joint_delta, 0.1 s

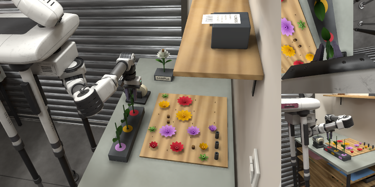R joints 57 106 -75 144 -69 91 -2, 500 68 145, 0 -10 -100, -100 -1 1, 29. Torso joints 636. Base. Camera 910 -976 997, -26 76 -60, 96 25 -10

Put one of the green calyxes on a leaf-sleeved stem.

R505514547484545521491500 B500500500
